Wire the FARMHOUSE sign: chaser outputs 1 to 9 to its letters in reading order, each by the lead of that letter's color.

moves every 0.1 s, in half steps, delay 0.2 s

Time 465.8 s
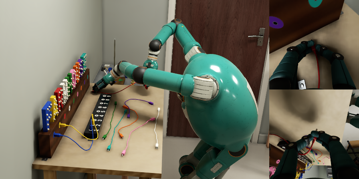C523 R519703764481594472594510469000t500491645i512499643m488512648e566632844 L444719771430571511543530585005t500512646i512493647m488487647e509664696

Lt500473482i500518489m500526486
Lt500477487i500512494m500526487
Lt500484492i500507497m500523489
R500498500 L500490500t500490496i500502499m500518492
R500496500 L500478500t500492497i500501500m500516493
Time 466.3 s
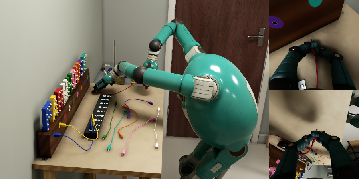C523 R518703764481594472594510469000t500491645i512499643m488512648e566632844 L444719771430571511543530585000t500507643i512502642m488487647e509664696

R498490496 L499456494t500491496
R495486492498500502500 L499436488
R484484477496498504500 L497424468
R471482461494496503500 L495424447500498500500
R459482444494496505500 L491436423500496500500
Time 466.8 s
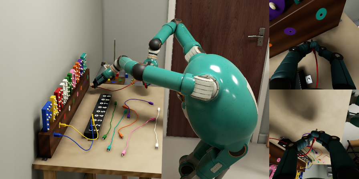C523 R518701763480593471594511469000t500491645i512499643m488512648e566632844 L443708770430571511543530585000t500509644i512501643m488487647e508659694

R452482432494496505500e438464452 L490456405
R448482425492496505500e435464442 L491468397500498498500t500489495i500503498m500517492
R444484423492496505500 L491474395500498498500
R444486423491496507500 L491478395500496500500t500490496i500502499m500517493
R446488423491496507500 L491480395
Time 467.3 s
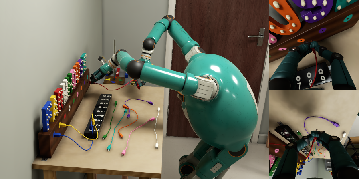C523 R506696746477590464595513472000t500491645i512499643m488512648e552624833 L441694746430571509542530586000t500509644i512501643m488487647e502648672

R446488423491496507500e447488439 L491480395500498498500
R444490423491496507500e449492437 L489482393500498498500e514482405
R444490423491496507500t500510496m500480490e451498438 L489484393500496500500
R444494423492496505500e451504438 L491486393
R446496423494496505500 L491488395498498498500
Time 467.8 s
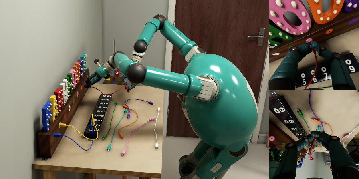C523 R491693724474586456595516475000t500491645i512499643m488512648e537621817 L439689718430571508540530587000t500509645i512501643m488487647e503643645

R446498423493496507500 L489488393498496498500
R444498423491496507500t500512495m500480490 L491490393
R444500423491496507500e463520437 L491492393500498500500
R444502423491496507500t500511495e468518433 L491494393500496500500
R446502423491496509500 L491494393
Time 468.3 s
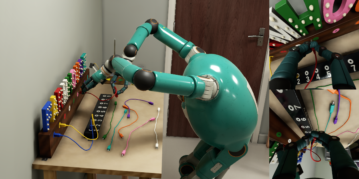C523 R476692703472581449595519477000t500490646i512499643m488511647e524625800 L437686689430571506538530588000t500509645i512501643m488487647e511642621

R446504423491496507500 L491498393500498500500
R444508423493496507500t500513494i500497498m500479489 L489502393500498500500
R448514427493498507500t500511495i500498499m500480490 L488514405500496500500e542504453
R455520436491498507500t500515493i500496498m500478489 L487530419e531508467
R464530449491496507500t500518491i500494496m500476487 L487544445498498500500e516512481
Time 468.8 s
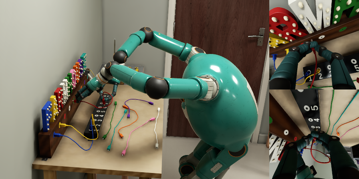C523 R462693682469576443595524480000t500490645i512499643m488511647e515633782 L434685660429571505535530589000t500509645i512501643m488487647e523643603

R473542462491496507500t500521489i500492495m500473485 L485556469498498500500
R482538474493498507500t500518491i500495497m500475487e494526477 L487550489
R491526485495498506500t500511495i500499500m500480490 L492536497500498500500
R497510492t500510496i500501501 L498516500
R500508498498500502500
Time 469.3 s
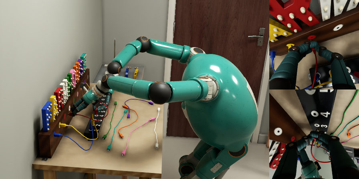C523 R454702670466570437594528481000t500491645i512497642m488511647e511644771 L430697650429571503534530589000t500509645i512501643m488487647e527646598

Rm500481491 L500500502
R500500502
hold
Lt500490496m500518492
R500502500502500500500
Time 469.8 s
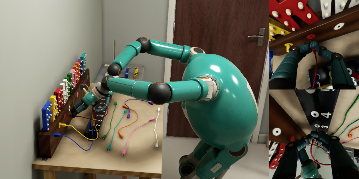C523 R454703670466569436594529481000t500490646i512499643m488511647e511645770 L430699650430571502533530589000t500509645i512501643m488487647e526647599

R500508500508500505500
R498512500511500509500
R498512496
R499510494
R497508494
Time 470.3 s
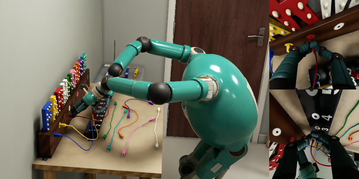C523 R454704670463571440593533482000t500490646i512499643m488511647e511644768 L430699650430571502533530589000t500509645i512501643m488488647e526647599

R497506494
R500508498
R502510500
R500514502
R500516502t500512495i500499499
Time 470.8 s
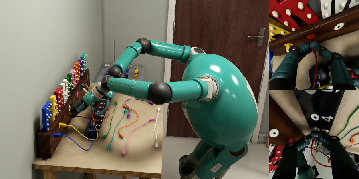C523 R453707669463571440593533482000t500490646i512499643m488511647e511645766 L430699650430571502533530589000t500509645i512501643m488488647e526647599

Rt500515492i500496497m500479489
Rt500519491i500494497m500477488
R500510500t500522488i500492495m500474486
Rt500524487i500491495m500472485
R500512500t500527483i500489493m500470482
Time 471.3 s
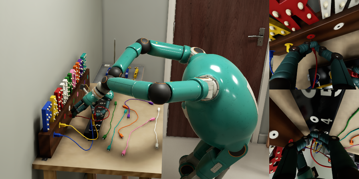C523 R453708669463570439592534482000t500490645i512497642m488511647e511646767 L430699650429571502533530589000t500509645i512501643m488488647e526647599

R500518502t500527484
R500524502m500469482
R498524500
R498524500
R500520502
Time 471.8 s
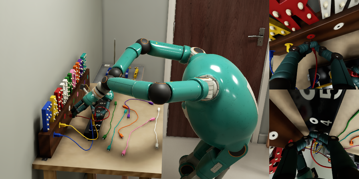C523 R453709669462570439592534482000t500491645i512495641m488511647e511646767 L430698650429571502533530589000t500509645i512501643m488488647e526647599

R501520506
R500518504
R500512502
R500502502
R500494500e504486496
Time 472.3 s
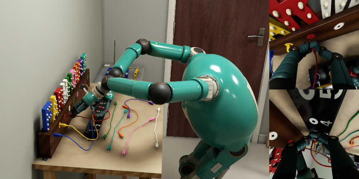C523 R453709669462570439592534482000t500491645i512495641m488511647e511647767 L430699650429571502533530589000t500509645i512501643m488488647e526647599

R500492500e504486496
Rt500526485i500491494e502494500
Rt500525486i500492495m500470483
Rt500526485i500490494m500468482
hold
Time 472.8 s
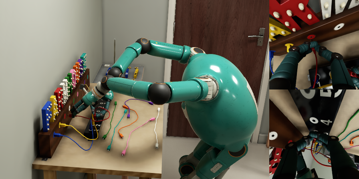C523 R453709669463571440593533482000t500491645i512495641m488511647e511645766 L430698650429571502533530589000t500509645i512501643m488488647e526647599

R500500502
R502512502m500468481
R500518502
R500522502
hold
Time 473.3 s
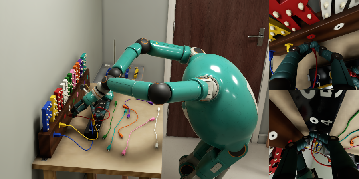C523 R453709669463570439592534482000t500491645i512495641m488511647e511646766 L430698650429571502533530589000t500509645i512501643m488488647e526647599

R502520504
R501520506
R500518504 Lt500491496m500518491
hold
hold
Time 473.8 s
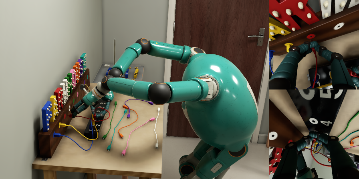C523 R453709669462570439592534482000t500491645i512495641m488511647e511646766 L430699650429571502533530589000t500509645i512501643m488488647e526647599

R500506500
R500496500
R500496498
Rt500524487i500492495m500470483
R502496500t500525486m500469482
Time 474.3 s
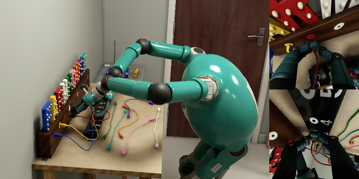C523 R453709669463571440593533482000t500491645i512495641m488511647e511646766 L430699650430571502533530589000t500509645i512501643m488488647e526647599

Rt500526484i500490494m500468481
hold
Rt500517492i500494497m500480491
R500498500t500503499i500499500m500496499
Rt500499500i500501500m500501500
R500500500t500497500i500503500m500502500
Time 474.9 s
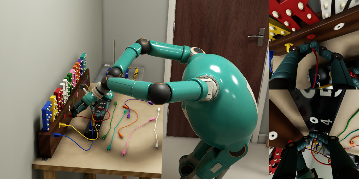C523 R453708668463571440593533482000t500491645i512495641m488511647e511646766 L430699650429571502533530589000t500509645i512501643m488488647e526647599

Rt500497500i500504500m500502499
R504502500t500494500i500510502m500505499
Rt500493500i500516504m500508499
R504502502t500494500i500516504m500504499
Rt500496500i500512503
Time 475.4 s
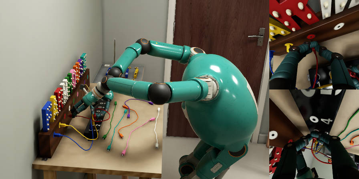C523 R453708668463571440593533482004t500486646i512500642m488515647e511646766 L430699650429571502533530589000t500509645i512501643m488488647e526647599

Ri500508502m500499500
R498500500
hold
Ri500502501
R502498502 L498500500500502500500
